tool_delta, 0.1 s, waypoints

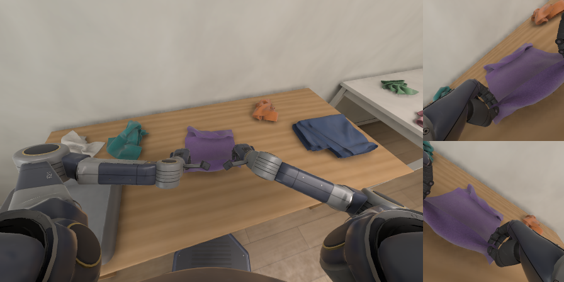R 111 553 322, -8 99 9, -12 -10 99, 1, tips 18 44 122, 23 60 125, 4 60 125, -12 55 122, -28 57 109. L -102 557 303, 6 99 9, 9 8 -99, 1, tips 15 -43 122, 18 -60 125, 4 -58 125, -12 -54 122, -28 -55 109. Base. Head 0 52. Camera 1426, 0 79 62, 100 0 0

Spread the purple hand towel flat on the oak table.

R500501500501500500499t502527485i497481492m501492496r500500500l500501500 L500501500500500499499t505472485i502520492m501509496r500499500l500500500 B500500500 E501500
